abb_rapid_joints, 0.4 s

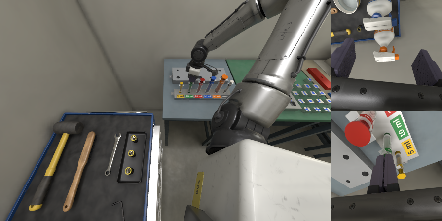R joints 18 132 -64 126 111 -38 -4, 191 -578 135, 0 0 -100, 3 100 0, 0. L joints -4 134 29 100 138 -99 27, 378 366 500, 0 0 -100, 0 100 0, 94. Torso joints 332. Base. Head -71 60. Camera 182 -64 605, 16 -48 -86, -95 -32 0
T_ROB_R: MoveAbsJ [18.0,132.4,-64.3,126.1,111.2,-38.5,-3.6], vmax, fine, tool0;
T_ROB_R: g_MoveTo 0.0;
T_ROB_L: MoveAbsJ [-3.9,133.9,28.6,100.2,137.8,-99.1,27.4], vmax, fine, tool0;
T_ROB_L: g_MoveTo 94.0;
Set_torso [332.4];
Set_base [0.0,0.0,0.0];
Set_head [-71.1,59.6];

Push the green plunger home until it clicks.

T_ROB_R: MoveAbsJ [14.9,130.4,-64.8,127.4,106.9,-34.7,0.7], vmax, fine, tool0;
T_ROB_R: g_MoveTo 5.0;
T_ROB_L: MoveAbsJ [-3.7,133.8,28.4,100.0,137.6,-99.4,27.1], vmax, fine, tool0;
Set_base [-0.1,0.0,0.0];
Set_head [-71.0,59.6];
